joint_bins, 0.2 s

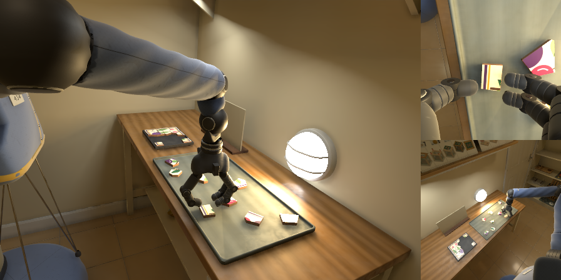R joints 118 56 -124 109 -75 11 137, 708 -425 42, 1 0 -100, 100 4 1, 36, tips 0 -30 159, 15 29 160, -15 29 160. Torso joints 515. Base. Camera 472 -1061 519, 32 87 -37, 95 -31 7

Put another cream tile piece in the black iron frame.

124 128 128 127 130 125 127 61 128 128 128 128 128 128 128 128 128 128 128 128 128
